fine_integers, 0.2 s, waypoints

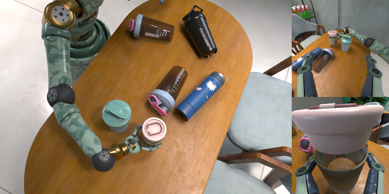R 563 -358 99, 52 82 -23, 84 -54 1, 68, tips 0 -39 97, 0 40 97. L 375 -48 310, 33 -87 -37, -93 -36 -1, 83, tips 0 50 96, 0 -49 97. Camera 597 -544 794, -14 39 -91, 90 44 4
56329,-35846,9864,-18210,-10060,-14526,6802,0,-3911,9683,0,3981,9723,37474,-4826,30963,17884,-12391,12253,8320,0,4966,9636,0,-4935,9670

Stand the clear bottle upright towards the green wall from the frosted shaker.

56372,-35805,9842,-18187,-10036,-14531,5422,0,-3015,9680,0,2530,9623,37490,-4844,30970,17881,-12388,12261,8320,0,4966,9636,0,-4936,9670
